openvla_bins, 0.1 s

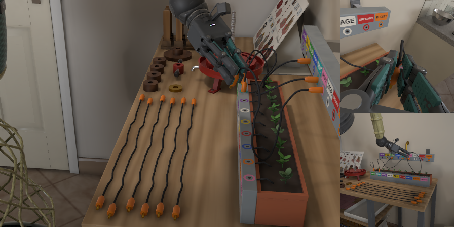R 141 -94 1021, 44 75 -49, -87 22 -44, 13. Base. Camera 642, 0 -89 -45

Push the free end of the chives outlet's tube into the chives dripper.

130 137 108 116 125 118 0 128 128 128
